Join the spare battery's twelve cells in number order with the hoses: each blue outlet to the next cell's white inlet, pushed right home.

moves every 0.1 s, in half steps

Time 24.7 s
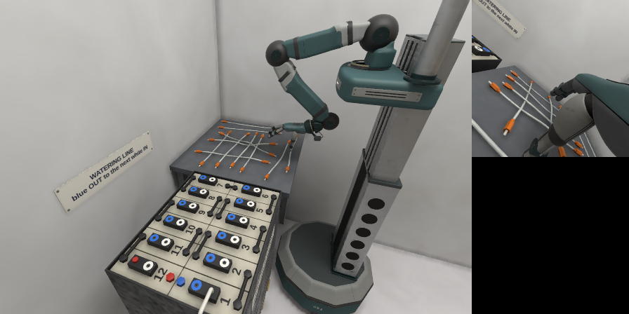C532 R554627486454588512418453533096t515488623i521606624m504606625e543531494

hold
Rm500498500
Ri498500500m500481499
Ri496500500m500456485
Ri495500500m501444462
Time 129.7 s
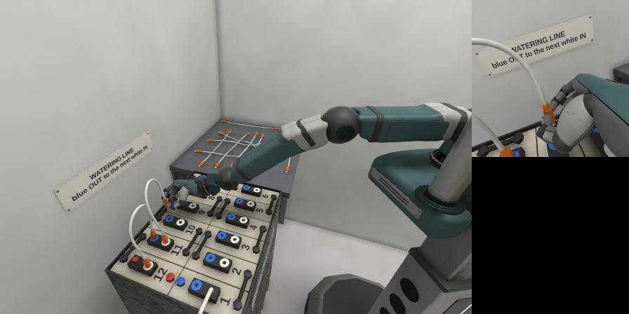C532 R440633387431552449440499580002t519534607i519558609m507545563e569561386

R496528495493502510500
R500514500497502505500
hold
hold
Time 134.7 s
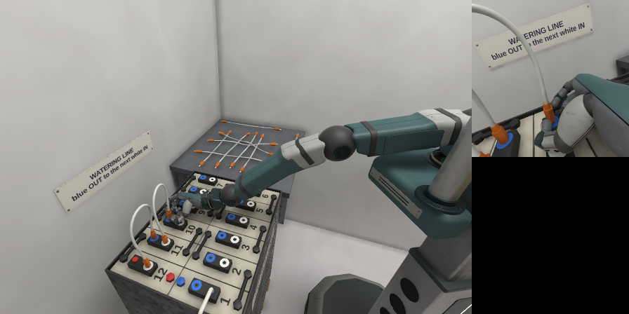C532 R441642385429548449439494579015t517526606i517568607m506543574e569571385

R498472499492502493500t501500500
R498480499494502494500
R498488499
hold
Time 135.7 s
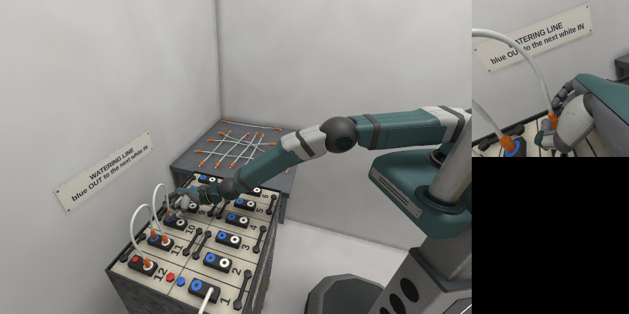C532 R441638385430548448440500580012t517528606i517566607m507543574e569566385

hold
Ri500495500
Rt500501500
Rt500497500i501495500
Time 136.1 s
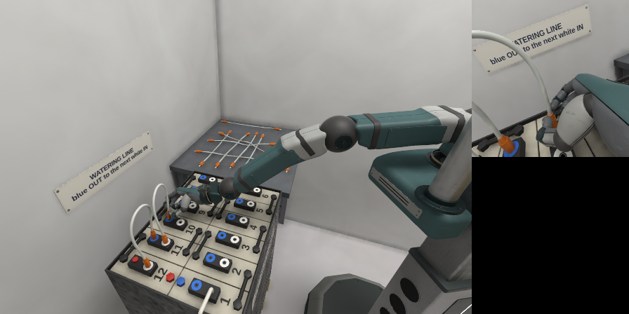C532 R441638386430549448441500580006t517531606i518561608m507543574e569565385

Rt500496500i501495500
Ri501495500
Ri500495500
Ri500495500
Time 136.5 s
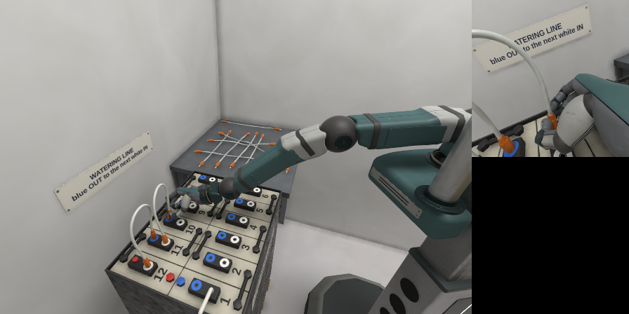C532 R441638386430549448441500580007t517528606i519555608m507543574e569565385

Rt500503499i500498499
Rt501513496i502491494m500500498
Rt502522490i504483487m500500497
Rt503526485i505478482m500500497
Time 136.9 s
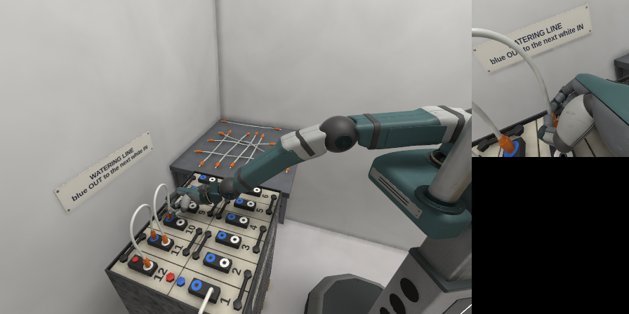C532 R441638386430549448441500580000t518534605i519553607m507543571e569565385

Rt503524485i505477482m500500497
Rt503524485m500500497
Ri505476481m500500497
R494500494t503521487i505478484m500500497
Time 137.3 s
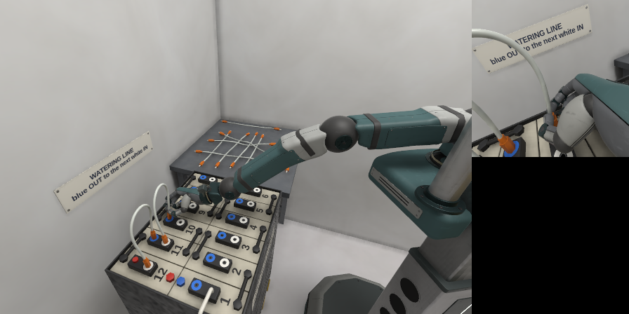C532 R441638386430549448441500580000t518536605i519553608m507543568e569565385

R488500489t502518489i504480486m500500497
Rt502514492i503483490m500500497
R496502495t502515492i504483489m500500497
R498506499t502518489i504480486m500500497
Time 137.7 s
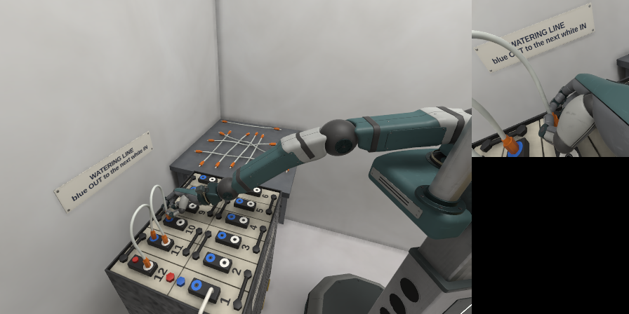C532 R439638384430548448440500580000t517535605i519553608m507543564e569567385

R501510498t503520487i505478484m500501498
R502516496500500500500t504523485i506477481
R502522496t504525483i506475479m500502499
R502528496m500501500
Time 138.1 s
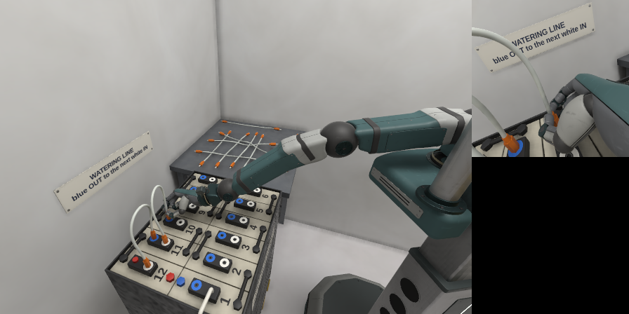C532 R440638384430548448440499580000t518536605i519553607m507545562e569569385

R502532496i506475480
R504536497
R504536497
R504534497499500497500
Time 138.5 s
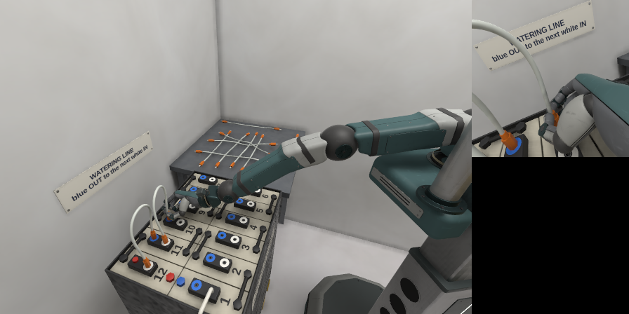C532 R439640384430548448440499580000t518536604i519553606m507545563e569571384

hold
hold
R503514499
R502502501
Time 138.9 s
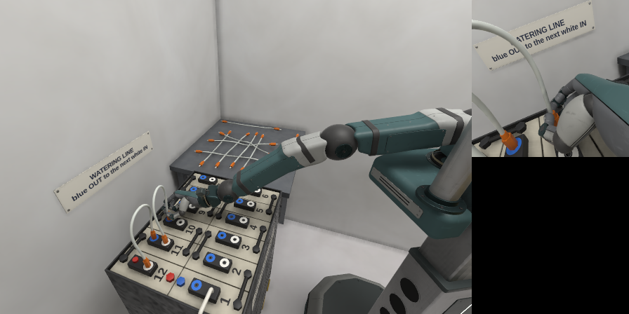C532 R440640384430548448440500580000t518536604i519553606m507545563e569571384

R500500500
hold
R500502500
hold
R500500500
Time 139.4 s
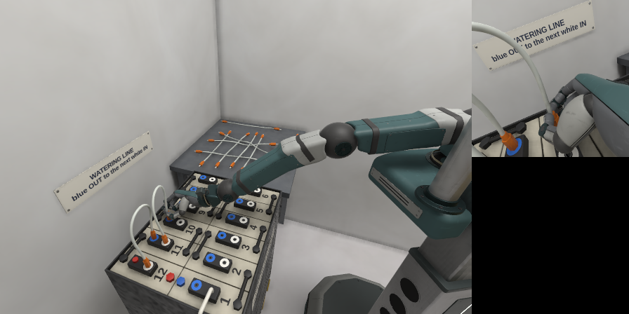C532 R440639384430548447440500580000t518536605i519553607m507545563e569569385

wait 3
Rt504524484
Rt502519490i504481486m500500502
R500502500t501505497i501498496m500499506
Rt499492502i498514500m500497508
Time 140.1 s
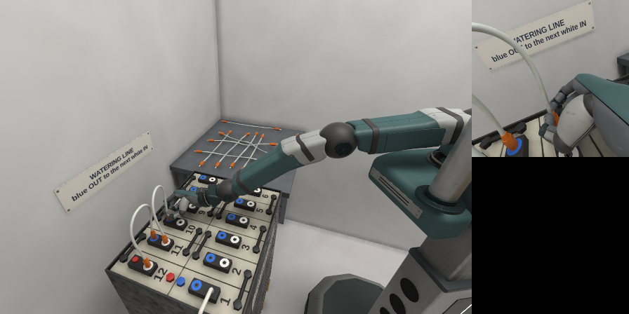C532 R440639384430548447440500580000t518536604i519555607m507544566e569569384

Rt499488502i497517501m499499508
Rt499487502i497517501m499500506
Ri499508501
Rt500497500i500501500
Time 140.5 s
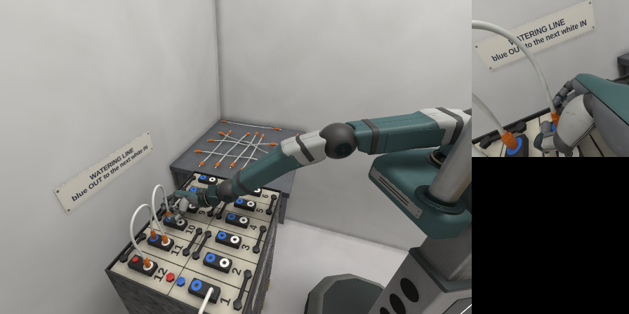C532 R440640384430548447440500580019t517523606i517572608m506543574e569570384

hold
R513490509502500496500
R529476522506500489500
R551458537512500482500
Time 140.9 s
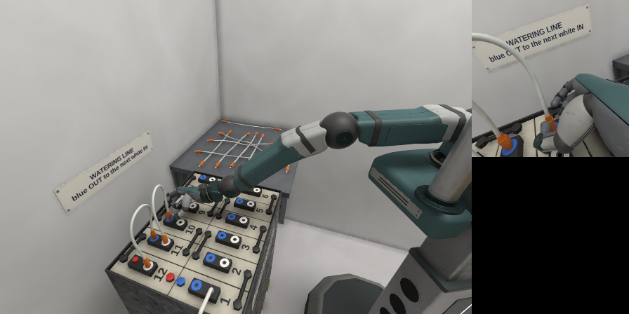C532 R443637387432553449440500580019t517523606i517570608m506544574e569562385

R566448545516498475500
R576440553518496471500
R578440554517496468500
R578442554516494466500
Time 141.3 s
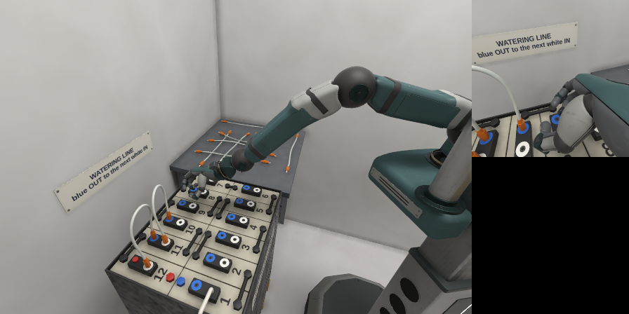C532 R459626398445571455439503579019t517523606i517570608m506544574e573536390

R579442552515494465500
R578442554514494466500
R578442554511494467500
R579442556511492467500
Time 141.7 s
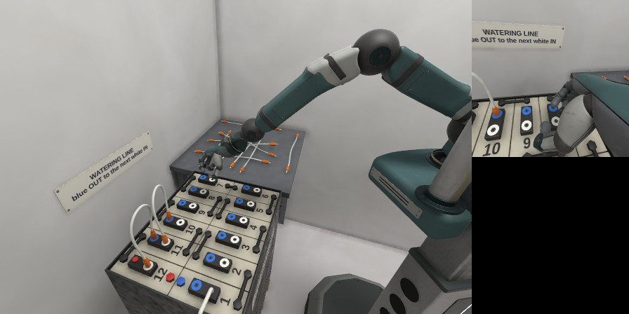C532 R476615409465585460437510577019t517523606i517570608m506544574e582517394

R579442556509492466500
R579444556507492465500
R577444555505490466500
R577444555505490466500
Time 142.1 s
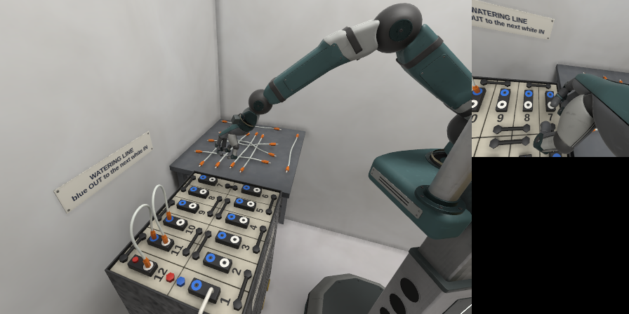C532 R493604420487592463436521574019t517523606i517570608m506544574e591505397

R578444558502490467500
R578444558499490468500
R578444558498490470500
R578444558497490469500
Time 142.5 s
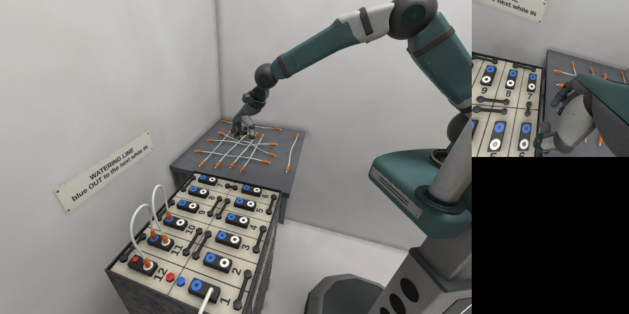C532 R510593431509592463437534570019t517523606i517570608m506544574e599498401

R578446558494492469500
R577448560491492470500
R575448559490492472500
R566454550492494477500
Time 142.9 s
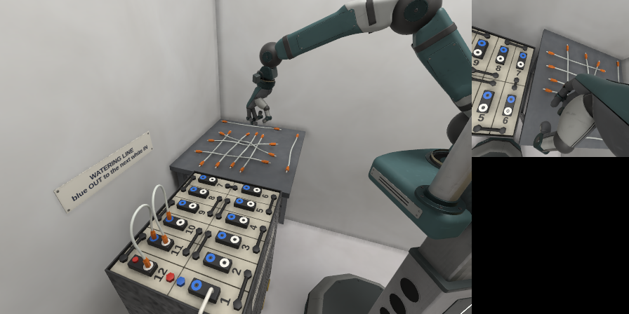C532 R526582442529587459442550565019t517523606i517570608m506544574e604496406

R553462540493496483500
R534478525494498490500
R514492512
hold
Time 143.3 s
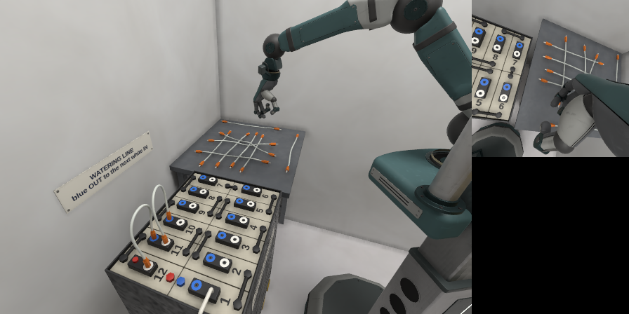C532 R532578446534584457445555563019t517523606i517570608m506544574e606495408

hold
hold
B504500500
B512500499
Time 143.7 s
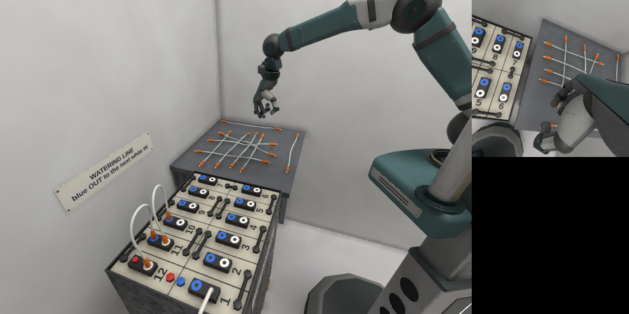C532 R532578447534584457445555563019t517523606i517570608m506544574e606496409

B522500498
B533500497
B542500496
B550500496
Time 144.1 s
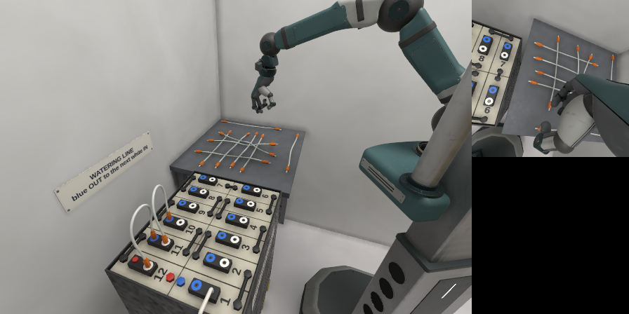C532 R530578462534584457445555563019t517523606i517570608m506544574e604496421

B557500495
B564500495
B568499494
B571499495
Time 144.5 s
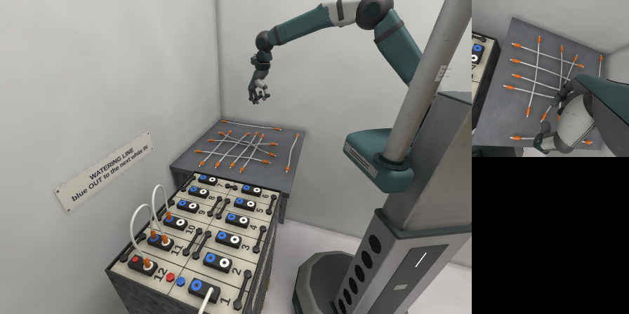C532 R529578491533584456446555564019t517523606i517570608m506544574e602496447

B572499496
B572500497
B571500496
B567500496
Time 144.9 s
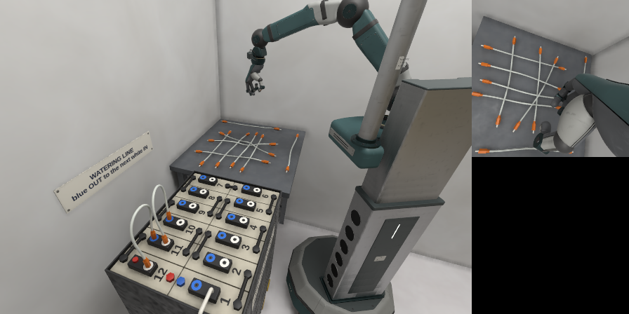C532 R527578521533584456447555564019t517523606i517570608m506544574e600496477

R500498500500500500500 B562500495
R501498498 B556500496
B549500497
B541500497
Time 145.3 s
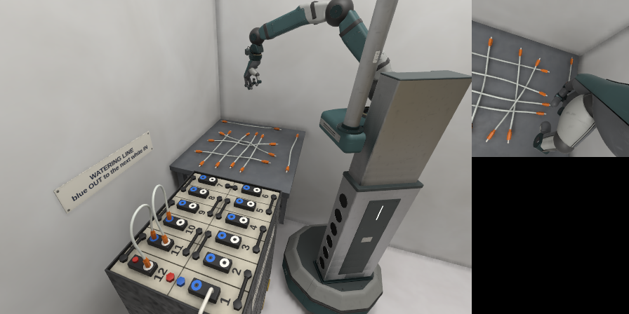C532 R526578545533583456447555565019t517523606i517570608m506544574e598496501

B531500497
B521500498
B510500500
hold
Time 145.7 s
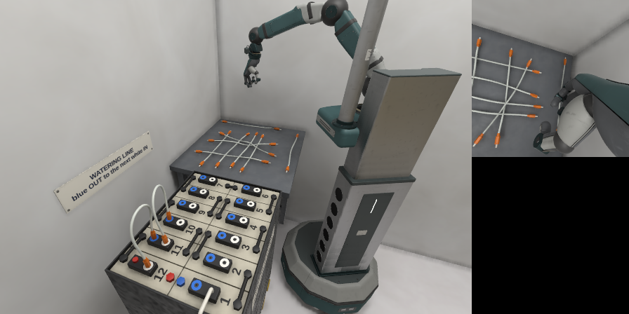C532 R526578553532583455448555565019t517523606i517570608m506544574e598496511

hold
hold
hold
hold
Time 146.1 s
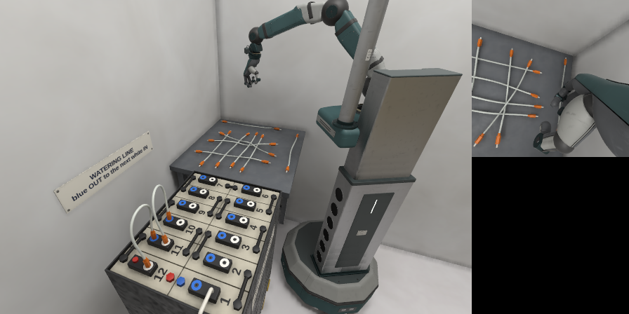C532 R526578552533584456448555565019t517523606i517570608m506544574e598496511

Rt507504502i499505503m500500503
Rt530519502i499524509m500503521
Rt546538493i501551503m498538549
Rt543554479i505562489m498591538
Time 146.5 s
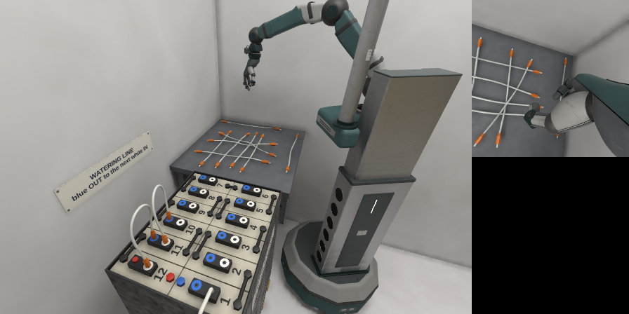C532 R526578552533584456448555565021t554546607i516606616m504558612e598496511

Rt518560468i508543486m499601510
Rt495549470i509525484m501571484
R502500501t493526480
Rt492509493i502499502m500503497
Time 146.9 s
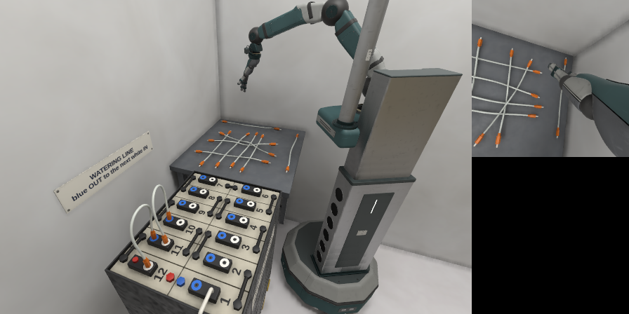C532 R526578552533584456448555565029t563601573i526642598m504647608e598496511

Rt497491508i494472521m500476513
Rt490476515i490439530m500423511
Rt480462513i493417520m502403474
Rt468455501i498433506m502426453
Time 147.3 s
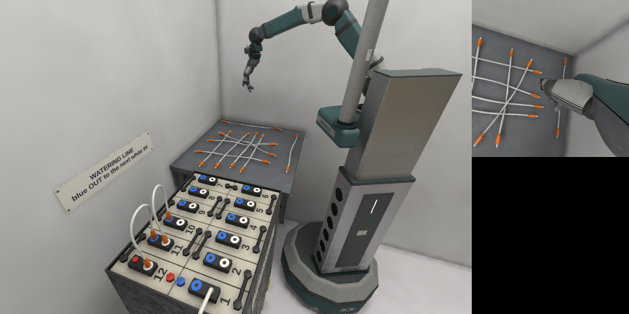C532 R526578552533584456448555565000t546575589i516573629m504557607e598496511

Rt472466495i501465498m503469455
Rt482479494m501495480
Rt492491498i500497499
Rt496497497i500494498
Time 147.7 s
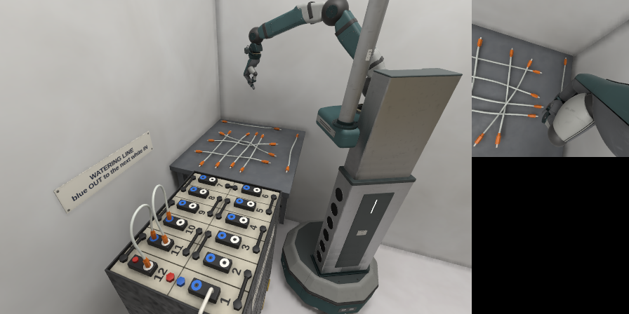C532 R526578552533584456448555565000t524547583i517552626m506544575e598496511

R493508510503496504500t498498498
R482522524507492508500t497498498
R471540541513486514500i500499500
R462550552517482518500t499499499i500499500
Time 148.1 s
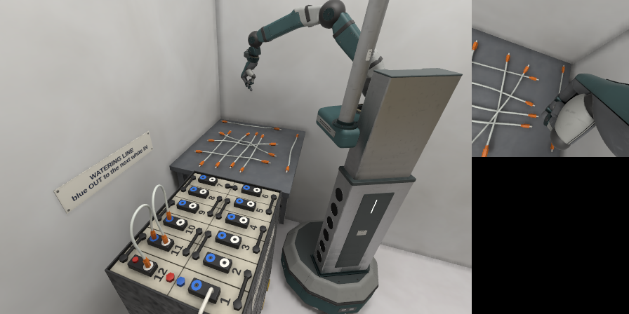C532 R521584558530588463439547564000t521545581i517548625m506544574e596498513

R457554559521480520500
R454554559523478521500
R454554559524476520500
R455554558526478519500
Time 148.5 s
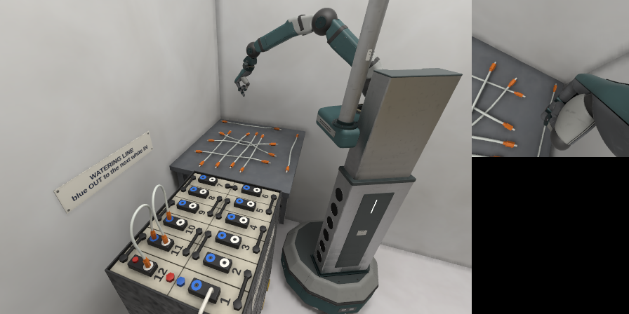C532 R512595571522596481425529559000t521544580i517548624m506544574e592504517

R455554558526478519500
R455552558528478520500
R455554558529478518500
R454554559530480516500
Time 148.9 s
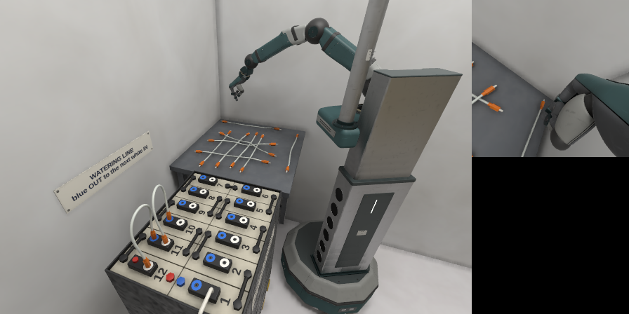C532 R502606583512599502414509550000t521544580i517548624m506544574e588513522

R455554558530480516500
R456554556531482514500
R459556555531482514500
R461558556534482514500
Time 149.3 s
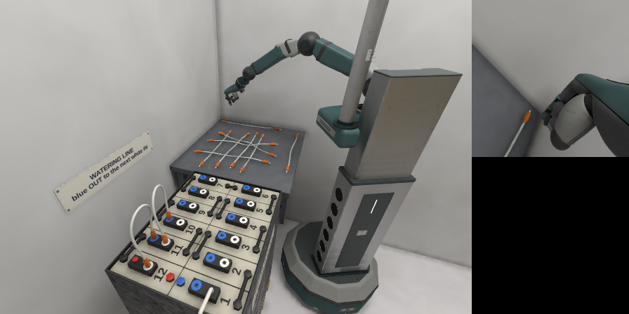C532 R493617596501597524408491539000t521544580i517548624m506544574e583525527

R461560556534484514500
R462562557535484512500
R468566555535486510500
R473572554535488510500
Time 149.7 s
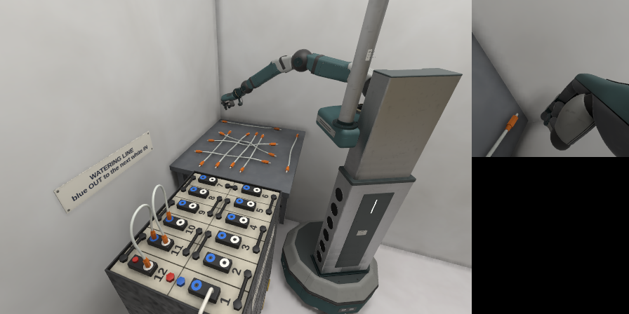C532 R485630608491589545406477525000t521544580i517548624m506544574e579543531

R484580546531492510500
R495590538525494509500
R502584526515498506500
R503574515
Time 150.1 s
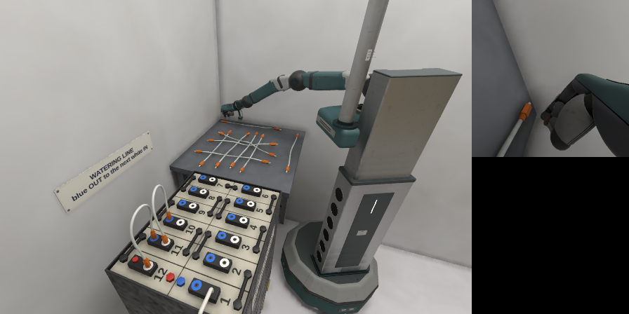C532 R484647615485581557406470518000t521544580i517548624m506544574e579567533

R502550508
R503532504
R502514501
hold
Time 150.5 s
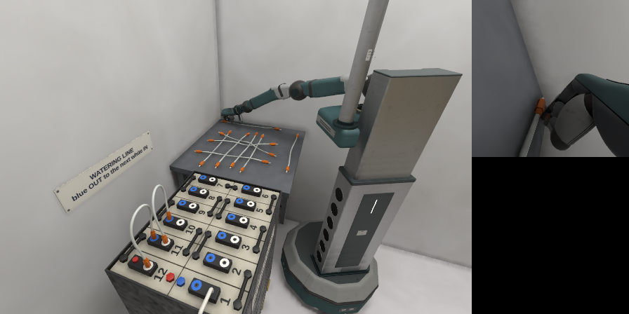C532 R484653616485581557407470519000t521544580i517548624m506544574e581579533

hold
hold
R497500489500498500500
R492500477501496498500
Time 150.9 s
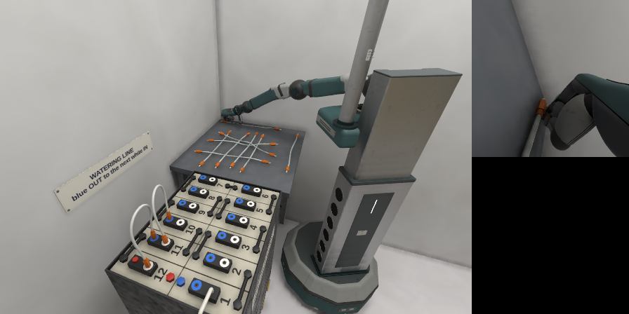C532 R484653615485580557406470518000t521544580i517548624m506544574e581578533

R488498459501492494500
R486498447502490492500
R483498439503488490500
R485494440503488490500
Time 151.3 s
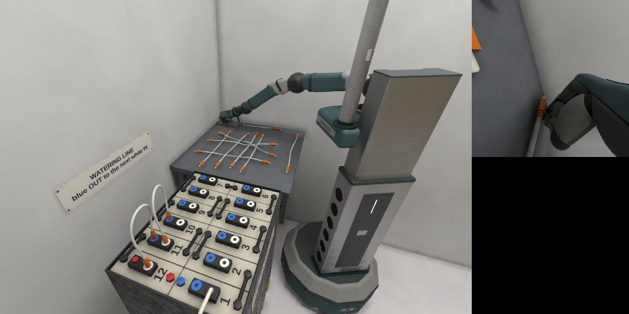C532 R481653604485580558404475510000t521544580i517548624m506544574e577569530

R490472460501492494500
R496448486
R501434503
R503436506
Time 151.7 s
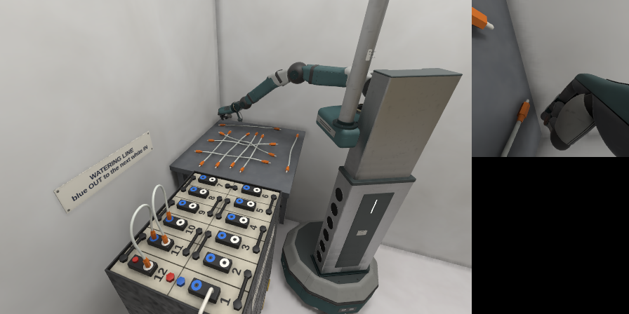C532 R480642601485580558403476508000t521544580i517548624m506544574e575557529

R502446508
R502458508
R502476505
hold
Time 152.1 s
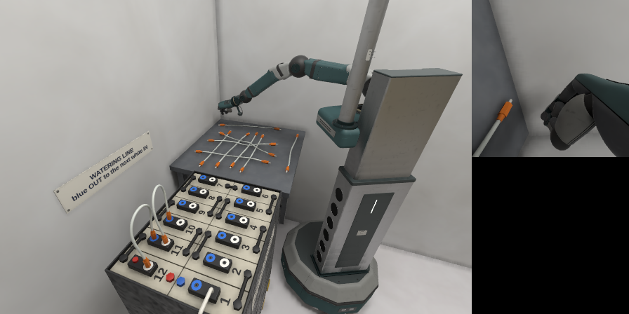C532 R480635602485580558403477508000t521544580i517548624m506544574e576549529

R502500501498500499500
hold
R502500501500500500500
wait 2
Ri500501500
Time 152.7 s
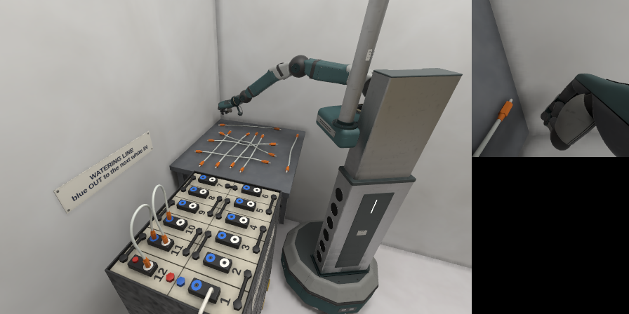C532 R480635602486580558403477508000t521544580i517548624m506544574e576549529

Rt500500508i499509502
Rt498491529i498528504
Rt496467543i497547502
Rt495449535i499551498
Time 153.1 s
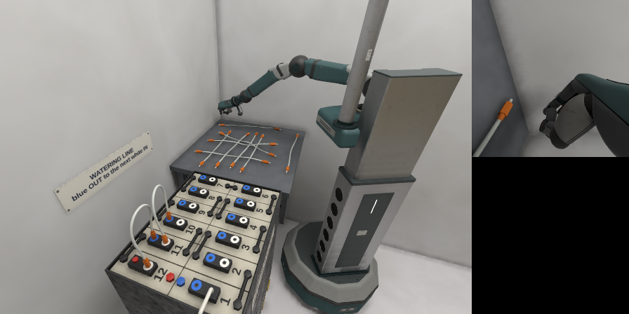C532 R480635602486580558403477508004t519537607i515568629m506544574e576549529

Rt496454516i500538495
Rt498470501
Ri500507498
hold
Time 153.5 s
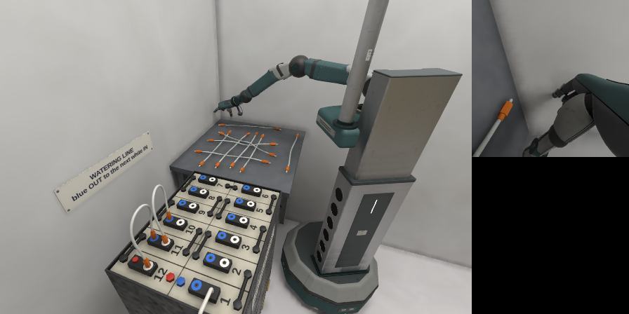C532 R480635602486580558403477508071t515489623i515606624m506544574e576549529

R501498498t500505501i500497501
R508484493495502497500t500515501i500489502
R520464484488504493500t500515500i500489501
R532440474480508491500t500511496i500487497
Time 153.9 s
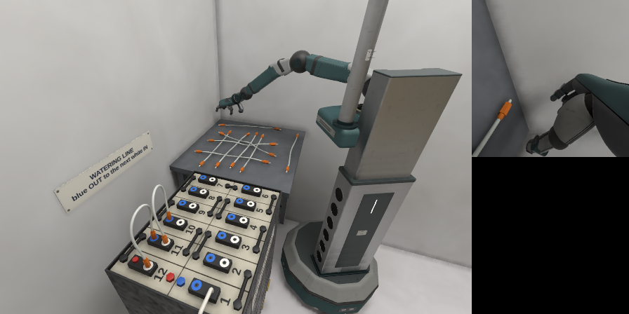C532 R483631600489584553403480511051t516503624i515594626m506544574e577544529

R541426466473512487500t500509491i500489492
R543420462467514485500t500511483i500486482
R545416463466516484500t500509486i501489485
R546416461467518482500t500511490i501490490
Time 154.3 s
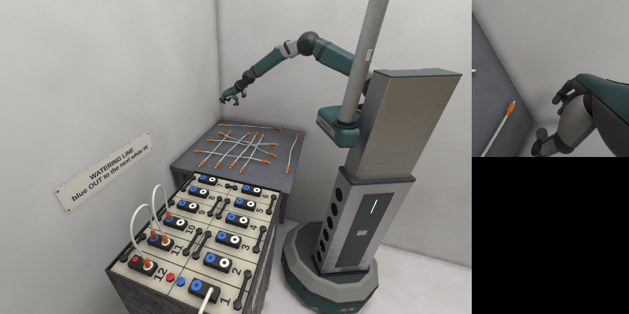C532 R492615592502594534403493524031t516515609i516577608m506544574e582525525

R548416462467518482500t500507498i500501500
R546418461468518480500t501510497i501492497m500500498
R545418463469518481500t501503500i501495500m500499500
R545418463470520479500i501495499
